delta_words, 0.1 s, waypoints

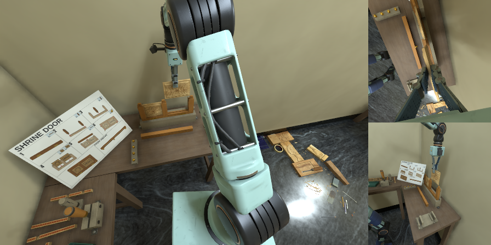R -46 475 605, -1 100 0, -20 0 98, 10. Base. Camera 793, 0 80 60, 100 0 0

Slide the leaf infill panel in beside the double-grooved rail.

R down 3 tipnear 1 close 10 B501500500
